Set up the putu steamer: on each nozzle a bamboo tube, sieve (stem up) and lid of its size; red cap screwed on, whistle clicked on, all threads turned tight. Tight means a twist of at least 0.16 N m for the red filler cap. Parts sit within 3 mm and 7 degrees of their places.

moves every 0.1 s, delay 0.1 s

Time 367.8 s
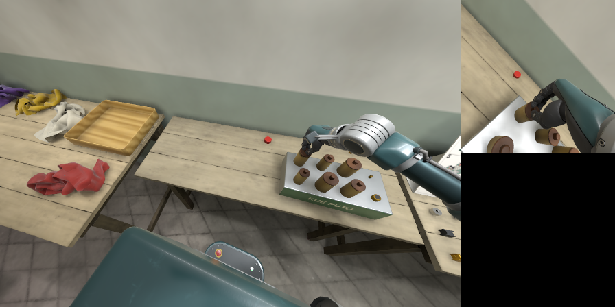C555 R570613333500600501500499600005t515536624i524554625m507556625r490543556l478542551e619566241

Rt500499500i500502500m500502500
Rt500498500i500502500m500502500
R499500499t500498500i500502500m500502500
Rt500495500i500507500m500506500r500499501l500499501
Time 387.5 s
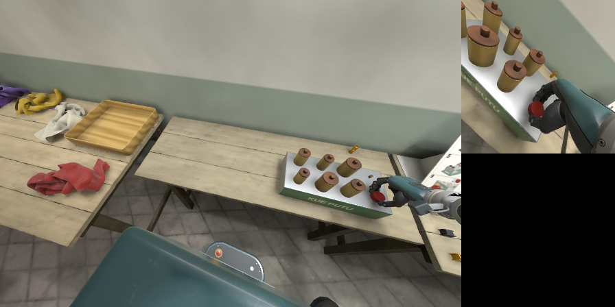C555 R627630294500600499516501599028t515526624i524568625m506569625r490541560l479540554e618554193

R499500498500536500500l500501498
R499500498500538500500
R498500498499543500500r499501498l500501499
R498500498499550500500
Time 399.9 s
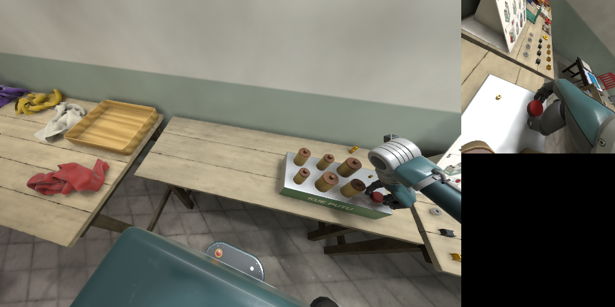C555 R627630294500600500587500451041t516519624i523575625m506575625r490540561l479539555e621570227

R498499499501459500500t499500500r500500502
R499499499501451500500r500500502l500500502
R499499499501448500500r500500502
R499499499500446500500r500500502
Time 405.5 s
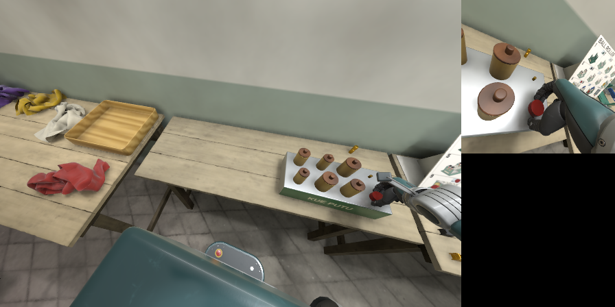C555 R626631294500600498555502584041t516519624i524575626m507575625r490540563l478540558e619555196

R500498500502465500500r500500502
R500498500502467500500r500500502l501500501
R500499499501468500500
R499499500500468500500
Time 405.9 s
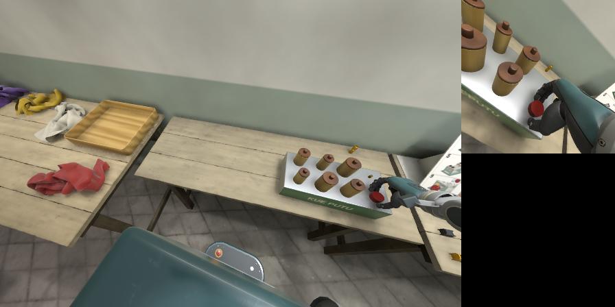C555 R627631294500600499509501600041t516519624i524575626m507575625r490540565l479539559e618555194

R498499500500466499500
R498499500501464500500
R497499500501465500500t499505500i500495500m500496500
R498498500501468500500e505508520
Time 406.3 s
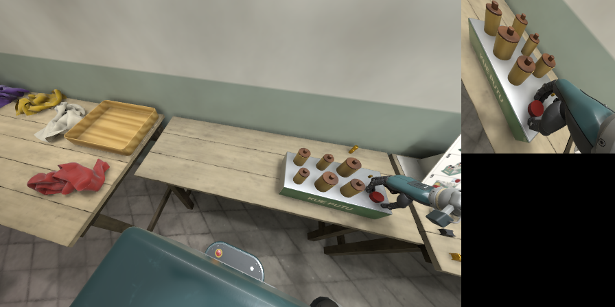C555 R627631294500600499468501595041t516519624i524575626m507575625r490540566l479539560e619557198

R498499500500476500500i500494500m500496500
R498498500500488500500t500504500i500494500m500496500
R498500499500496500500t500499500i500494500m500496500
Ri500500499m500496500
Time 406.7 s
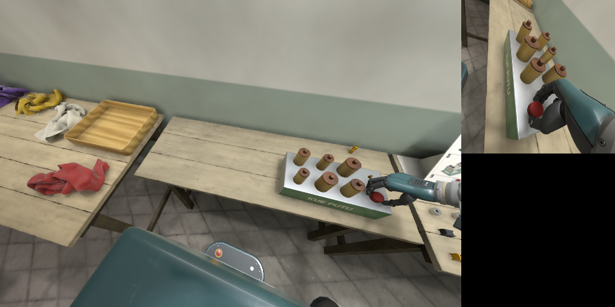C555 R626630294500600500438500579032t515523625i524568626m507569625r490540566l479539560e620559204

R499500499500505500500t501507499i500496499m500498499l500500499
R499500499500514500500t501517496i499493498m499495498r500500497l500500497
R499500498500523499500t502524494i499489498m499492497
R499500499499531499500t503522494i498489497m499491497r500500497
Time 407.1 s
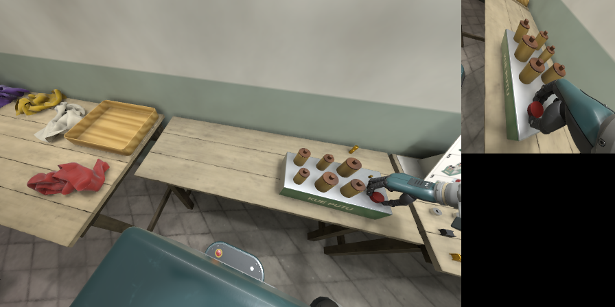C555 R627631294499600500445500583030t515524624i524567625m507569625r490540565l479539559e620559202

R499500499499535500500i498488497m500490497r500500497l501501498
R499500499500535500500l501501498
R499500499500533500500r500500497l501501498
R498500499500532500500r500501497l500500498
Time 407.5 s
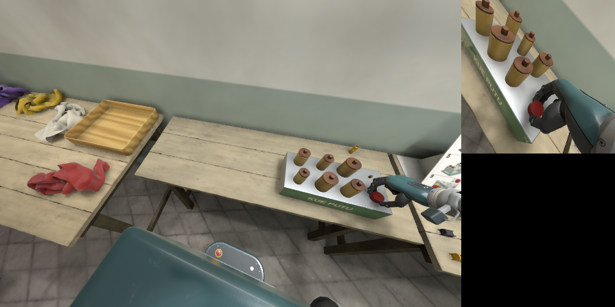C555 R627631294500600500493500600028t515525624i524568626m506569625r490540561l479540555e619555195

R498500499500532500500
R498500499499534500500r500501497l500500498
R498500499499536500500
R498500499500538500500
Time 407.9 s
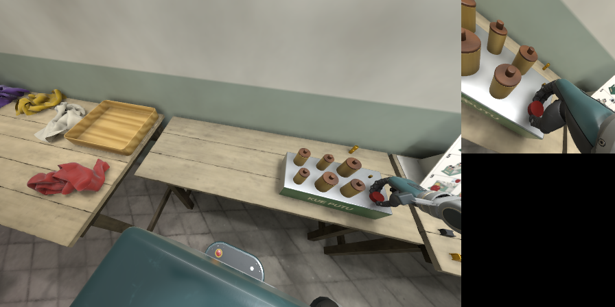C555 R627631294500600500533500595028t515526624i524568626m506569625r490541558l479540553e618554194

R498500499500543500500m500489496r500501499l500501499
R498500499499550500500
R498500499499555500500e507518541
R498500499499556501500
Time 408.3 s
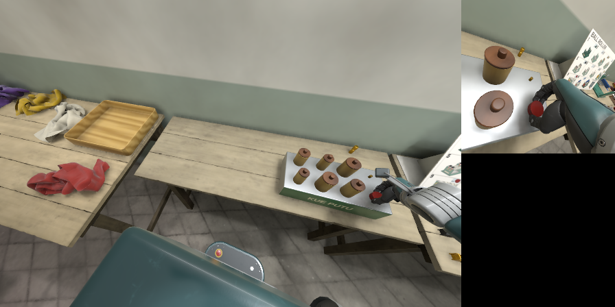C555 R627631295500600501581500559028t515526624i524568626m507569625r490542557l478541552e620559201

R499500499498556501500
R498500498498556501500
R498500498498548500500t508520495r499501499l500500499
R497500498498538500500
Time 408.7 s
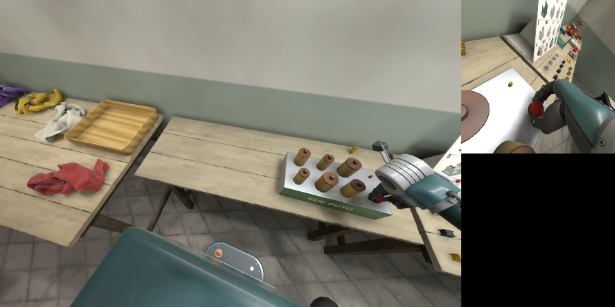C555 R627631295500600501597500476027t510526624i524565625m508570625r490542557l478541552e621568223

R497500497499526500500t511520494i498491497m498487495
R497500498500516501500t510517496i498492498m499489496
R497499498500505501500t505507499i498496499m500496499
R498499499499498501500t500499500i499500500m501501500
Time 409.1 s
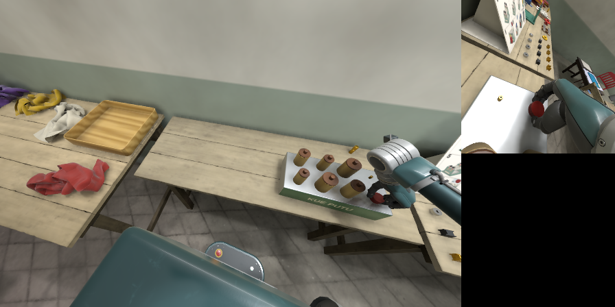C555 R627631294501600500585500448027t509526623i525566625m507570625r489543556l478541551e620571228

R498500499499497500500t500498500i499500500m500501500
Rt501498500i499501500m500502500
Rt501498500i499501500m500503500
R498499499t501496500i499504499m500505500r500500501l500500501
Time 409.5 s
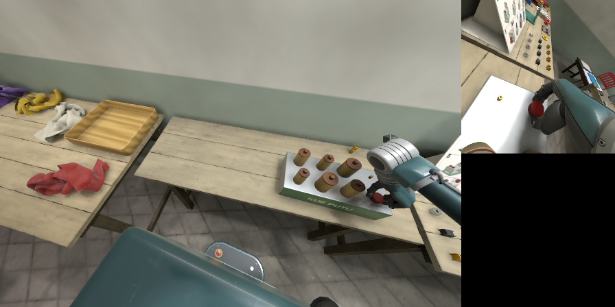C555 R627631294501600500586499449032t509523624i525569626m507572625r489543556l478541551e620571228

Rt503496500i499507499m500503500r500499502l500500503
Rt504497500i499507499m499501500r501498506l501499503
R499499500500499500500t504498501i499504500r500499504l501498505
R499500498500493500500i500500501r501497504l501499503
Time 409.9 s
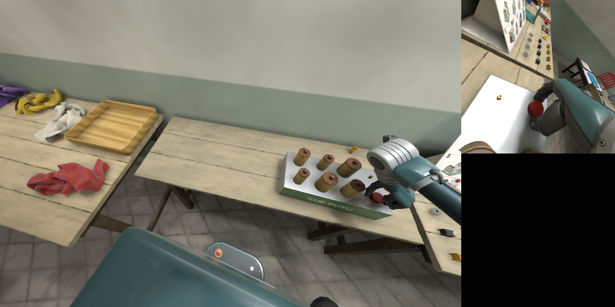C555 R627631294500600499586500449041t512520624i524575625m507576625r490542558l478541553e620571228

R498500496500486500500r500498504
R497499496501481500500l500500502e503490483
R498499498501479500500t501503500i500497500m500498500r500501504l501499504
R499499499500479500500t501506500i500493500m500495500r500501502
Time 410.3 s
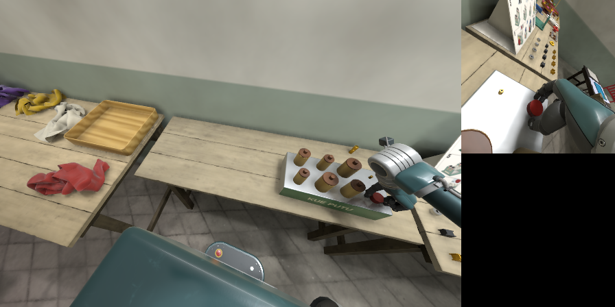C555 R626631293500600500595500468042t514519625i524575626m506575625r490539564l478540557e621568222

R499500499500480500500m500495500
R499499500500487500500t500505500i500493500m500495500
R498499500500494500500t500505500i500499499m500495500
Rt500500499m500495500
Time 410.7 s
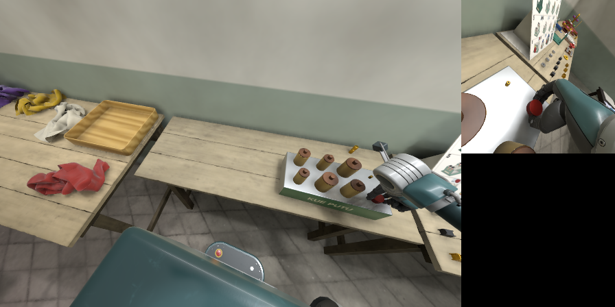C555 R626631294500600499600500491032t515524625i524570626m506570625r490540566l479539560e621566218

Rt500504499i499494499m500499500
R498499500501507500500t501513497i499488498m500495498r500501498l500500498
R498499500500515500500t502522494i498485497m499491496r500500497l500500497
R498499500500520500500t503526492i498483496m499488495
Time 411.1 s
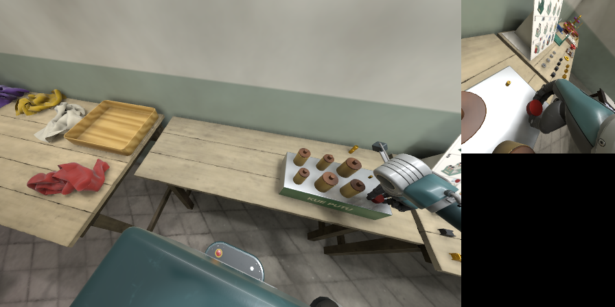C555 R626631294500600500599500488030t515525624i524570626m506569626r490540566l479539560e621566218

R498499500500521500500r500500497l501500497
R498499499500520500500t507525492i497483495r500500497
R498499499500518500500m500488496r500500497l501501498
R498499498499516500500t510525492r500500497l500500498
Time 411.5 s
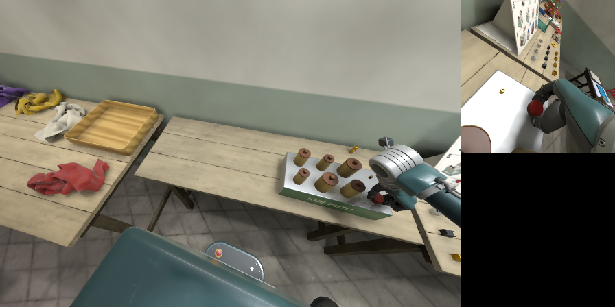C555 R626631294500600500591500459026t509527624i526568626m506568625r490540561l479539555e620570226

R497499498499513500500t513525492m500488495l500500498
R497499498500508500500r500501497l500500498
hold
Rt514525492i496483495m499489496l500501498
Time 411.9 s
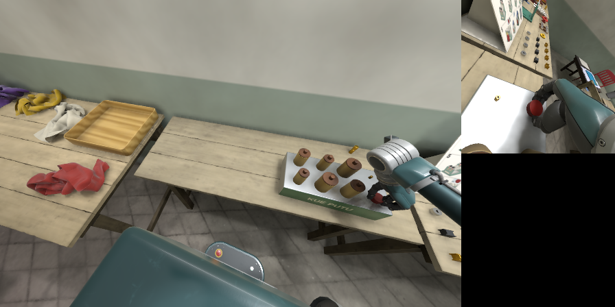C555 R626631293500600500584500446025t510527624i526568626m506566624r491540558l479539553e620571228

Rm499490497r499501499
Rt512521494i496485496m500492498
R499499500500498500500t505509498i498494499m501497499l500500501
R499499500500496500500t499500500i500500499m501501500r501499501l500499501e501496498
R499499501500496500500t500499500i500501500m500502500e501496498
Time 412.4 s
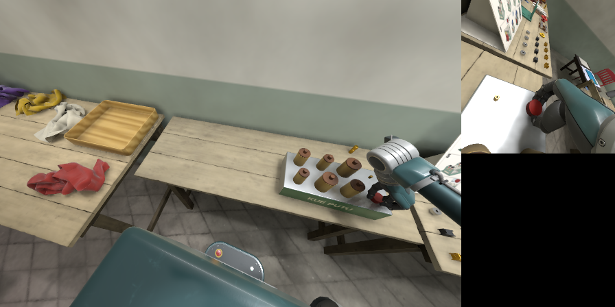C555 R626631293500600500585500447026t510527624i525569626m506566625r490541557l479540552e620571228

Rt500498500i500501500m500502500e501497499
R499499501500493500500t501498500i500501500m500503500
R499499500500485500500t501495500i500504500m500504500
R499499499500481500500t503494500i499506499m501507500r499500503l500500503
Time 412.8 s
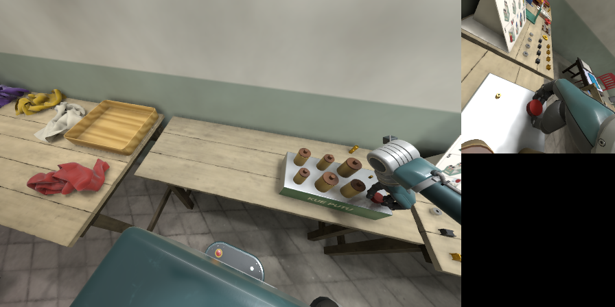C555 R626631294500600499588500452031t510525624i526571626m506569625r491540558l478539552e621569227

R499499498500480500500t505502500i498496499m501502500r499500508l500500507
R499499499501480500500t504505500i498493499m500501500
R499499499501480500500i499495500m500501500
R499499499500486500500t501504500i499500500
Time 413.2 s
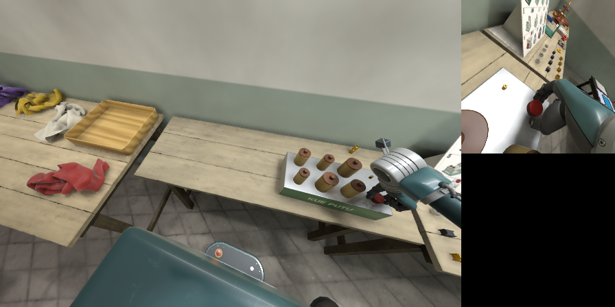C555 R626630294500600500598500479034t514524624i524571625m507574625r490540564l478539558e621567221

Rt500506499i499496499m500497500l501500500
Rt501515496i499491498m500492498r500500497l501500498
Rm500492498
R499500499500507500500t501510498i499492499m500496499r500500497l501500497
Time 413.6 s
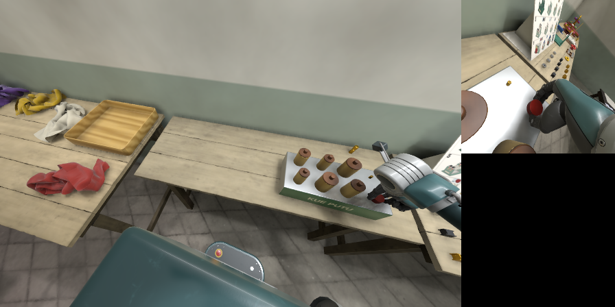C555 R626630293500600499600500491030t515526624i524571625m506571624r490540564l479539558e622566218

R499499500500515500500t501512497i499491498m500496499r500500497
R499499500500520500500t501514496i499490498m500496499l501500498
R499500499500521500500t503518495i498489497m500494498r500500497l500500498
R499499499500519499500t505520494i498488497m499493498l500500498
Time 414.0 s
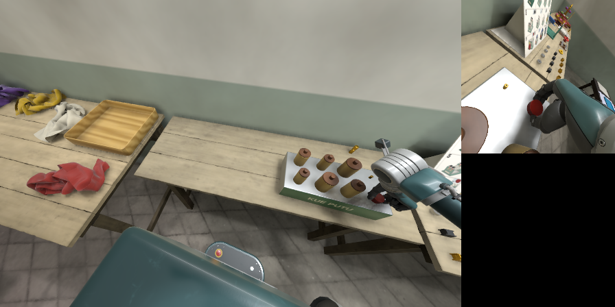C555 R626630294500600500597500474029t512526624i525570625m506570624r490540561l479539556e621568222

R498499498500518500500t507522494i497487497m499492498r500501497l500500498e498504514
R498499498500515500500t509523493m499491498l500501498
R498499498499512500500t511522493r500501498l500501498
R499499499500508500500i497486496r500501498
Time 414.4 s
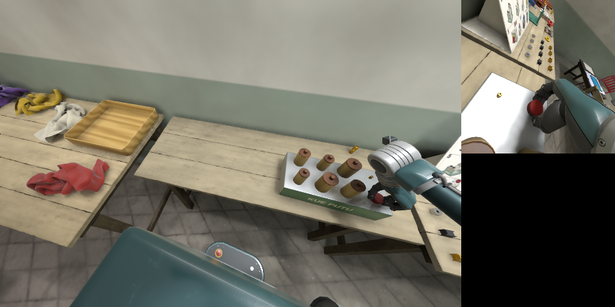C555 R626631293500600500587500451027t509528623i525570625m506569624r490541558l479540553e620570226

R500499500500504500500
Rt510522493i497485496m500495498r499501499l500501499
hold
Rt510519494i498488496m500496498
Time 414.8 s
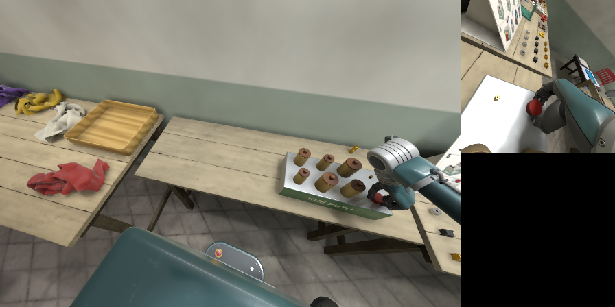C555 R626631293500600500584500445026t510528623i524569625m505567624r490542556l478541551e620571228

R499499500500498500500t504508498i499495499m500498499
R499499500500495500500t500499500i500501500m500500501r501500500l500499501
Rm500501500
R499499500500498500500t500498500i500502500m500502500
R499499500500493500500t501499500i500502500m500503500
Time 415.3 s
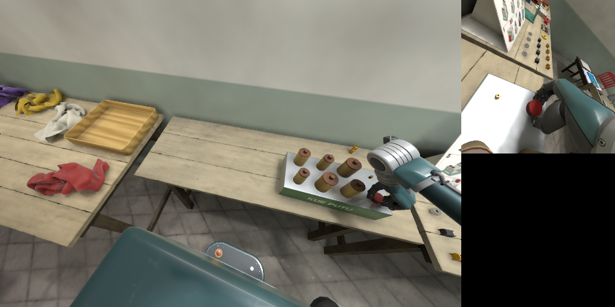C555 R626631293500600499586500449029t510526624i525571625m505568624r491542557l478541552e620570228

R499499500501485500500t501496500i500504500m500505500r500499501
R499499499501481500500t503493501i499503500m501506501r500499504l501499503
R499499499500480500500t505500501i499498500m501500501r499498509l501499508
R498499499500479500500t504505501i499494500m501497501r499499508l501499507
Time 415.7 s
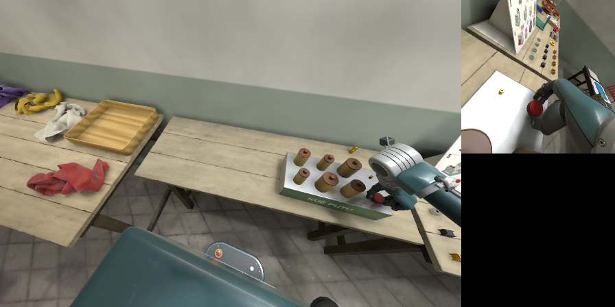C555 R626631294500600500595500468039t512521624i524575625m506574625r491541559l478540554e621568222

R498500499500480500500t503506500
R499500499500486499500t501505500i500499500m500495500
Rt500500499m500495500
Rt500508498i499494499m500497499l500500499
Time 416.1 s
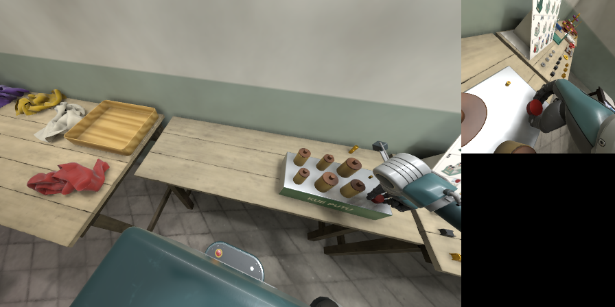C555 R626631294500600499600500491031t515524625i524572626m506570626r490540566l479539560e621567218

R498499500501501500500t501517496i499490498m500494498r500500497l500500497
R498499500501507500500t501520495i499489498m500493497l501500497
R498499500500515500500r500500497e500501512
R499499500500520500500m500492497r500500497l501501497
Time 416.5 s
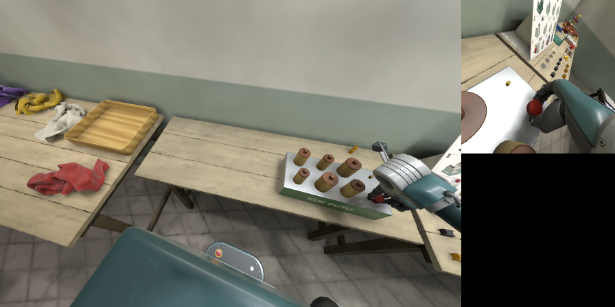C555 R626631294500600500599500485028t514527624i524570626m506569625r490540563l479539557e621567220

R499499500500521500500t504520494i498488497m499491497
R499499499500520500500t507523493i498487496m499489496r500500497
R498499498499518501500t509525492i497486496m499488495r500501497l500500498
R498499498499515500500l500500498
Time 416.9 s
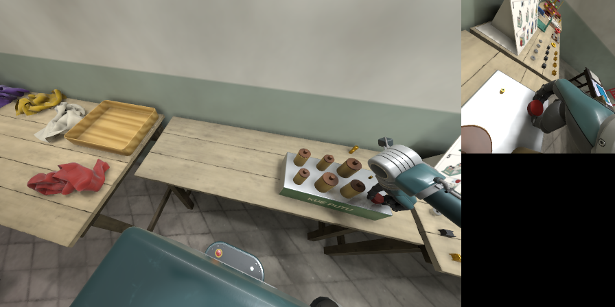C555 R626631294500600500592500461027t510527624i525569625m506569625r490540560l479540555e621569225

R498499498500512500500t512525492r500501497l500500498
R499499500500508500500m500490497l500501498
hold
Rt512525492i497486496r500501499
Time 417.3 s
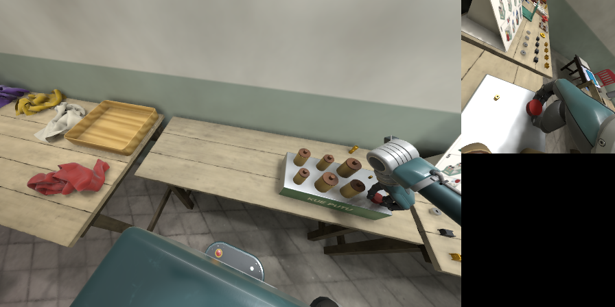C555 R626631293500600499584500445025t510528624i524569625m506566624r490541557l478541552e620571228

hold
Rt511521494i498488497m500493498
R499499500501498500500t505509498i499495499m500497499
R499499500501495500500t500499500i500501500m500501500r500499500
R499499500500495500500m500501500
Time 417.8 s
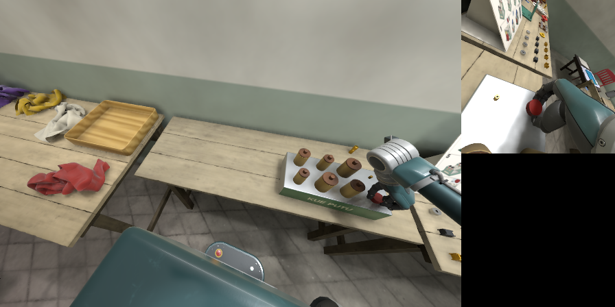C555 R626631293500600500585500448027t510527624i525570626m506567624r490542556l478541551e620571228

R499499501t500498500i500502500m500502500
R499499501500493500500t500498500i500502500m500502500
R499499500501486500500t501495500i500504500m500505500r500500501l500500501
R499499499501481500500t503494500i499504500m500506500r500500503l501498502
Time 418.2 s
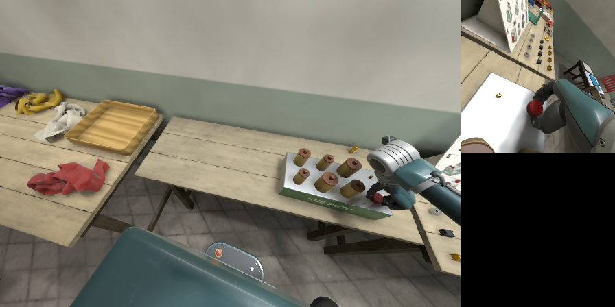C555 R626631294500600500591500458034t510524624i525573626m506571625r490541557l478541551e621570225

R499499499500480500500t505502501i499497500m500503501r500499509l501498508
R499499499500479499500t504506501i499494500m500502501
R499499499500480499500t503506500
R498499499500486500500i500499500
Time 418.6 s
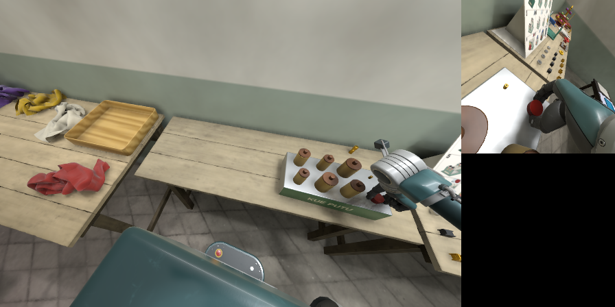C555 R626631294500600500599500486034t515524625i524571626m506574625r490540565l479539559e621567219

R498500499t500509498i500495499m500496499
Rt500518495i499490497m500491497r500501498l500500498
Rt501526491i498485496m500487496r500500497
R499499499500507500500t501519494i499488497m500493498l501500497
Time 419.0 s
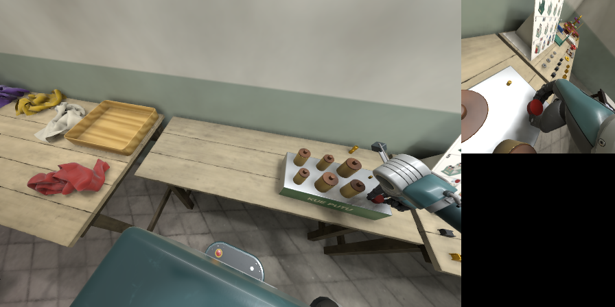C555 R626631294500600499600500491029t515527624i524571625m506570624r490540564l479539558e621567218

R499499499500515500500t501516496i499490498m500495499r500500497
R499499500500520500500m500496499r500500497l501501497e500502516
R499499499500521500500t502518495i498489498m500495499
R499499499500520500500t504520494i497488497m500493498r500500497l500500498
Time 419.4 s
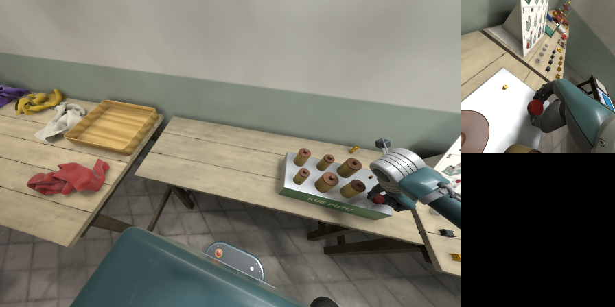C555 R626631294500600500594500467028t511528624i525570625m506570624r491540560l480540555e621568223

R499499498500518500500t507522493i497487497m500492498l500500498
R499499498499515500500t509523492i497487496m500491497r499501497l500500498
R498499497499512500500t511523493
R498499498500508500500l500501499
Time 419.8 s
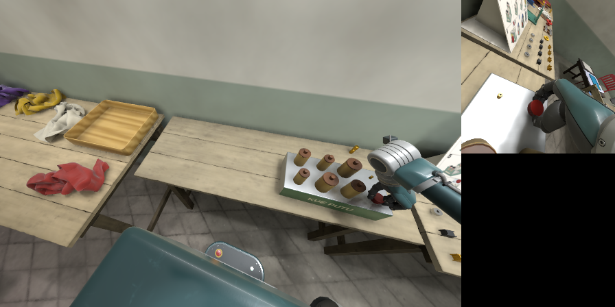C555 R626631293500600499586500450027t509528623i525569625m506569624r490540558l479540553e621569227

hold
Rt511524492r500501499l500501499
hold
Rt510520494i497488497m500495498
R500499499500498500500t504509498i499495499m500498499
R500499500500496500500t500499500i500501500m500501500r500499501l500500501
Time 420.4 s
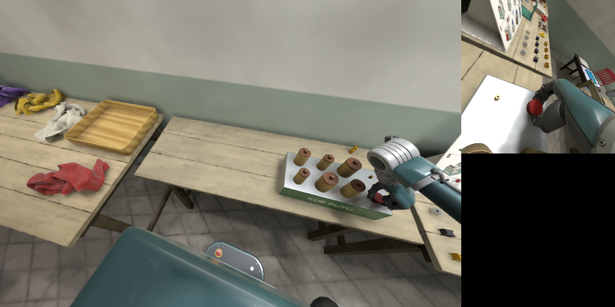C555 R626631293500600500584500446026t510528624i525570625m506568624r490541556l478541551e621570228

R499499500500496500500t500499500
R499499500t500499500i500502500m500502500
R499497501500493500500t501499500i500502500m500502500
R498496502500485500500t501496500i500504500m500505500
